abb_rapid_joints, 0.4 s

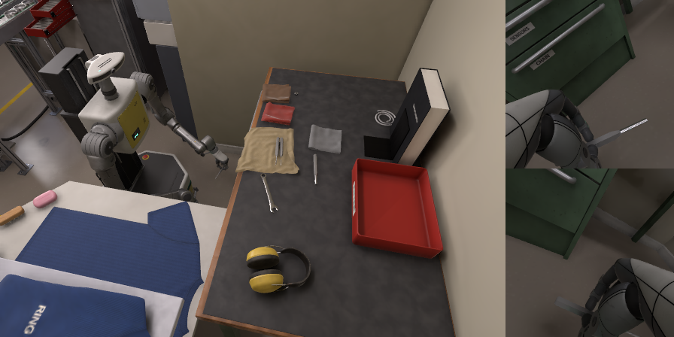R joints -3 11 -39 81 -30 -53 76, 469 -155 185, 2 7 -100, 94 -34 0, 0, tips 18 39 122, 20 61 124, 7 48 70, -11 46 61. L joints -6 23 -30 89 9 -36 19, 460 246 183, -2 -6 -100, -97 24 0, 0, tips 18 -40 123, 19 -62 124, 7 -48 69, -11 -45 62. Torso joints 376. Base. Camera 930 -989 1820, -12 61 -78, 98 18 -1
T_ROB_R: MoveAbsJ [-3.4,11.0,-39.4,81.2,-29.8,-52.8,76.2], vmax, fine, tool0;
T_ROB_R: g_MoveTo 0.0;
T_ROB_R: Set_thumb [17.8,39.3,122.4];
T_ROB_R: Set_index [19.8,61.3,123.9];
T_ROB_R: Set_middle [7.0,47.9,69.6];
T_ROB_R: Set_ring [-10.6,45.5,61.4];
T_ROB_L: MoveAbsJ [-6.2,22.9,-30.2,89.2,9.3,-36.2,19.1], vmax, fine, tool0;
T_ROB_L: g_MoveTo 0.0;
T_ROB_L: Set_thumb [17.8,-39.8,122.6];
T_ROB_L: Set_index [19.0,-61.8,123.8];
T_ROB_L: Set_middle [7.1,-48.0,69.4];
T_ROB_L: Set_ring [-11.0,-45.5,61.9];
Set_torso [376.5];
Set_base [0.0,0.0,0.0];

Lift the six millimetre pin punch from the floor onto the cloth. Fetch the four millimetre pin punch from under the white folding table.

T_ROB_R: MoveAbsJ [-3.3,10.9,-39.4,81.1,-29.8,-52.7,76.2], vmax, fine, tool0;
T_ROB_R: g_MoveTo 0.4;
T_ROB_R: Set_thumb [17.8,43.9,121.0];
T_ROB_R: Set_index [20.4,56.5,121.7];
T_ROB_R: Set_middle [7.0,48.0,69.7];
T_ROB_L: MoveAbsJ [-6.3,22.9,-30.2,89.2,9.3,-36.2,19.1], vmax, fine, tool0;
T_ROB_L: Set_thumb [16.8,-45.2,120.5];
T_ROB_L: Set_index [19.9,-56.9,121.6];
T_ROB_L: Set_middle [7.1,-48.1,69.4];
T_ROB_L: Set_ring [-11.0,-45.5,61.8];
Set_torso [382.1];
Set_base [0.1,-0.1,0.0];
